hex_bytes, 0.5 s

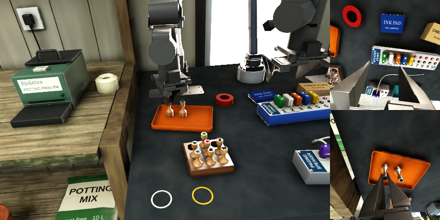R -11 316 579, 4 99 -10, 97 -1 25, 12. L 296 248 555, 2 100 2, 100 -2 3, 75. Camera 369, -4 51 86, 100 7 0

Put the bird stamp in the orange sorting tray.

8058017FD7F28237FEAFF800800800800800800000
